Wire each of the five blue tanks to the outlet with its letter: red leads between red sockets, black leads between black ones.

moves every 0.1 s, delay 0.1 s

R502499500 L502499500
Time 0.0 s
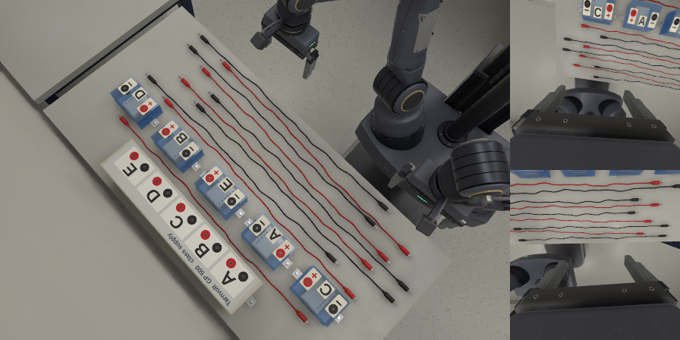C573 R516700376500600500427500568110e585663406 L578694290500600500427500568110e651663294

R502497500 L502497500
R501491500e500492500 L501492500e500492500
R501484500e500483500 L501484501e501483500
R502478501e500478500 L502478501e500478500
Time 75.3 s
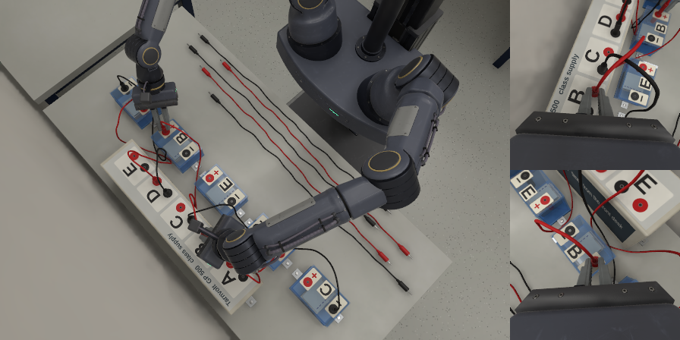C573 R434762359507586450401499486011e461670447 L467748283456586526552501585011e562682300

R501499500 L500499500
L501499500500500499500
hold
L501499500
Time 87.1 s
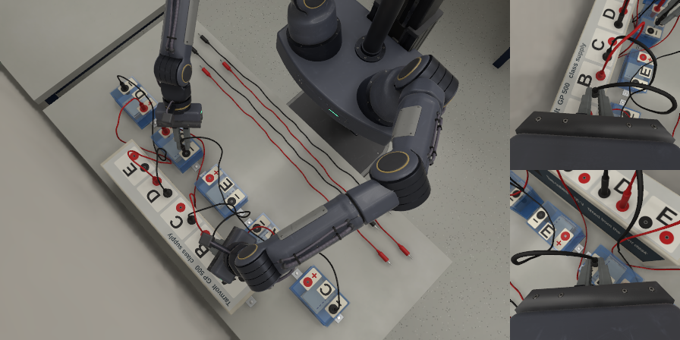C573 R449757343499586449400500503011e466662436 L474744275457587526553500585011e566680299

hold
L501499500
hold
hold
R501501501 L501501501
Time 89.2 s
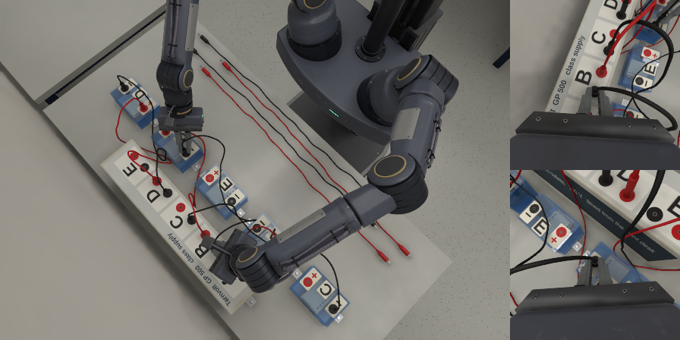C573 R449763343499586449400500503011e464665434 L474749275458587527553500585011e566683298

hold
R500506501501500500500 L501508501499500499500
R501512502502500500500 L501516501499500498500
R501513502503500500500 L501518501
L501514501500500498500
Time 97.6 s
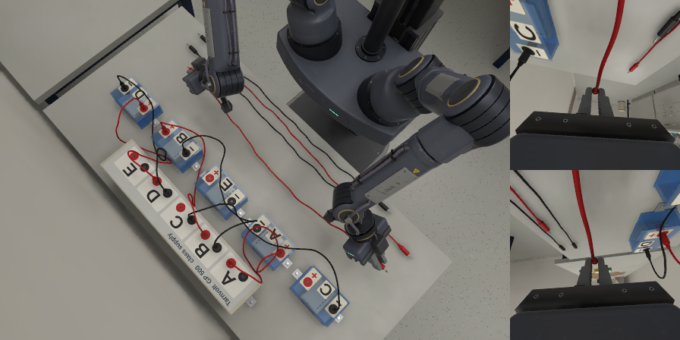C573 R453749397455573552422497437011e477654422 L573749264544576453565509575011e590647319

R484457461484502490500 L472457481512493520500
R484458460484502490500 L472457482512493520500
R485464457484502489500 L472463484511493519500
R486470452484502489500 L471470484510494518500
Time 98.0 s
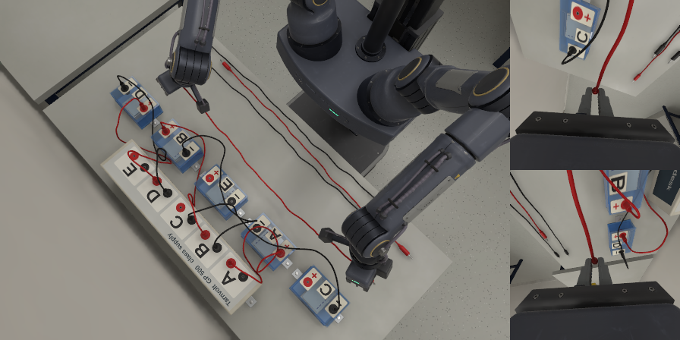C573 R445730378471590533420496441011e480649430 L560730255522593472553513584011e599644322

R487480446483502489500e484518483 L469480485510494517500
R488487441482502489500 L468487486509494516500
R487490438482503488500 L467490486508495515500
R489492437482502488500 L468492487508495514500
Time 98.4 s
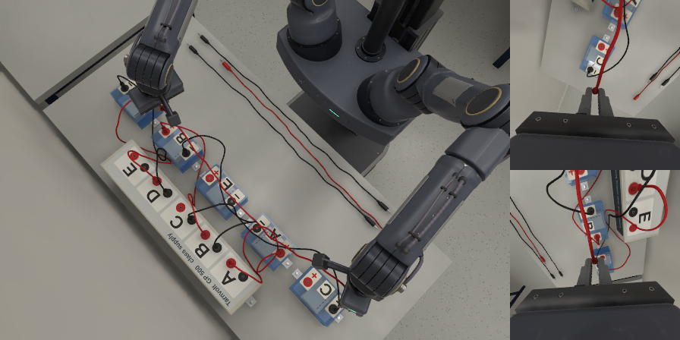C573 R439722353488599509417496444011e474656423 L546722248499599487542512590011e598648316

R493495438482502488500 L471496491508494515500
R499498441482503489500 L475502496508494516500
R511505443481503488500 L482512506509494517500
R521512445482503488500 L490523515510494517500e520507492
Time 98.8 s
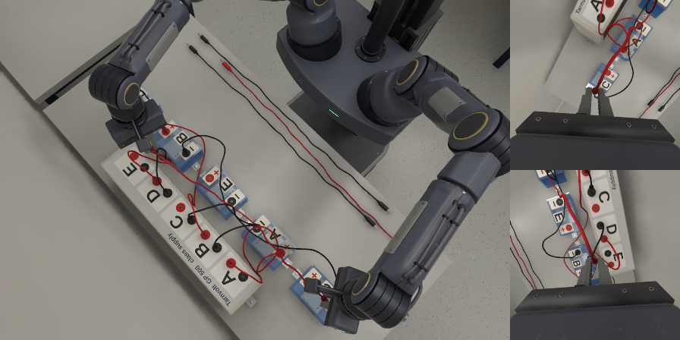C573 R437720326507598483414497448011e470669408 L534722244477597499531509595011e595655308

R526518449483503489500 L496530521509494516500
R526521455485502490500 L499534522508495515500
R520523466488502492500 L500538519507496512500
R512523480493501495500 L500538511504498507500
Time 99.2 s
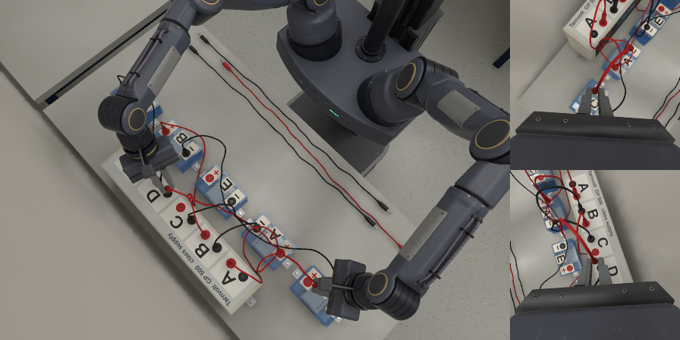C573 R448728305522589460413500452011e468679400 L532736253455589508522502598011e604657306

R507524491496501497500 L500537506502499503500
R503523499 L500533503
R501521502e494511501 L501527502
R501518502e495511500 L501521502
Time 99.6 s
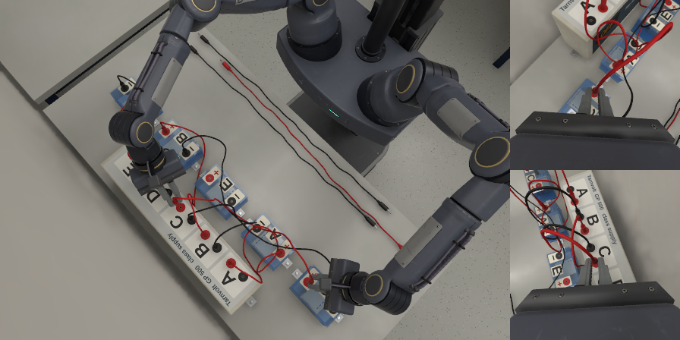C573 R450738301524586455412500453011e465684400 L532752255451586511520500598011e606663301

R501511501e497508499 L501513501
R501508502 L501508501
hold
hold
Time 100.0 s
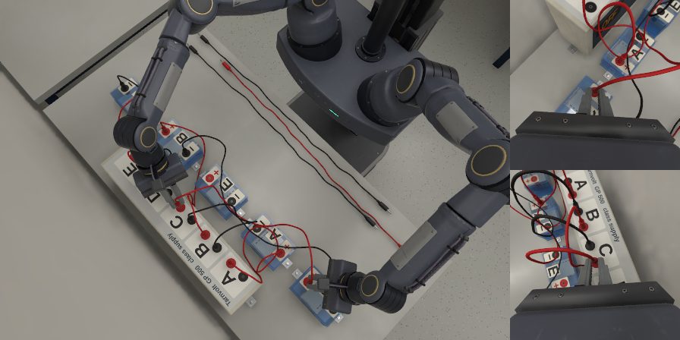C573 R450743301524586455412500453011e463687401 L532757255451587510520500598011e606666299

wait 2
R500499501 L500499501
R500501501 L500501501
R500504501 L500503501
R500505502500500501500 L500504501
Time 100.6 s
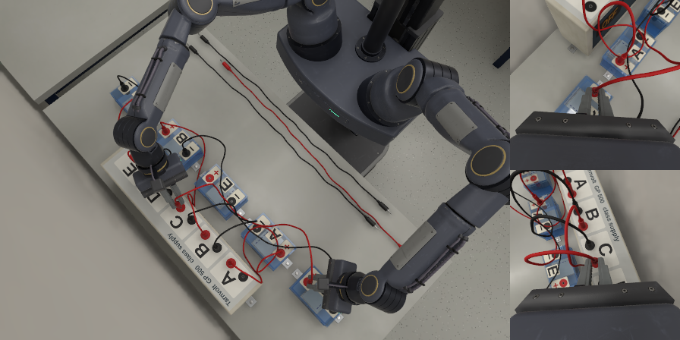C573 R450744301524586455412500453011e463687401 L532758255451587510520500598011e606666299

R500505502 L501504501
R500504502 L501505501
R500505501 L500505501
R500505501 L500504501
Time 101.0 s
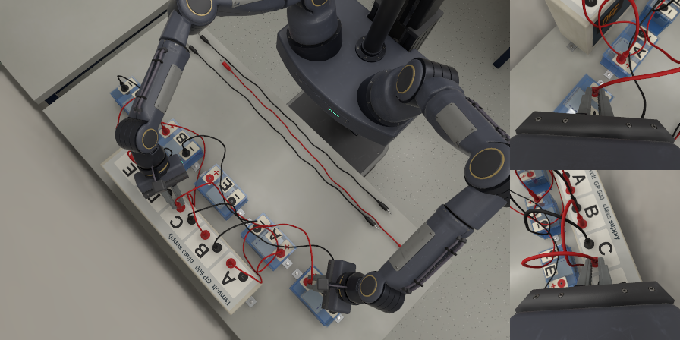C573 R449746301523586456412500453011e463688401 L532760254451587510520500598011e606667298

R500505501 L500504501
R500506501 L500506501
R500507501 L500507501
R500507501 L500507501
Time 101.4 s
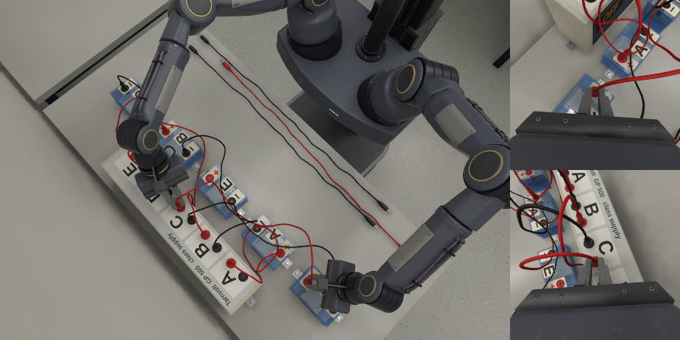C573 R449748301524586455412500453011e463689401 L532762255451586510520500598011e605668297

R500508501 L500507501
R500510501 L500509501
R500512501 L500511501
R500512501 L500510501
